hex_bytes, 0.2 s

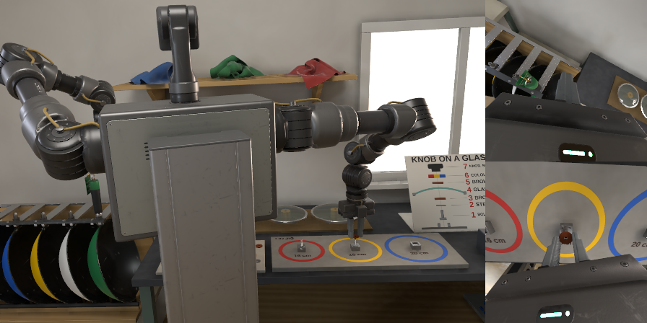R 358 620 1286, 0 100 0, 98 0 21, 24. L -471 328 1411, -17 71 69, 97 0 25, 0. Base. Camera 1497, -1 26 97, 100 5 0

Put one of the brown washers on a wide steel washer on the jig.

7FF802835800800800CF3800800800800800800FF0800800800
